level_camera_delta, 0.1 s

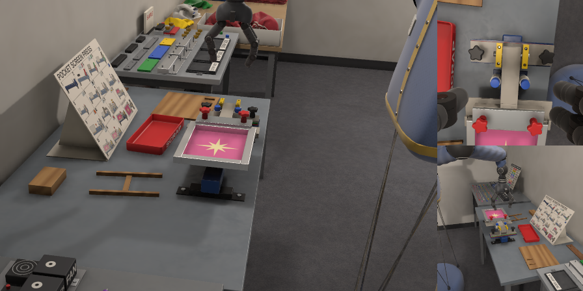R 66 512 1765, 0 100 0, 99 0 -14, 90, tips 0 -57 177, 15 55 178, -15 55 179. Base. Camera 801, 2 42 91, 100 -5 0

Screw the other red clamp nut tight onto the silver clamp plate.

done
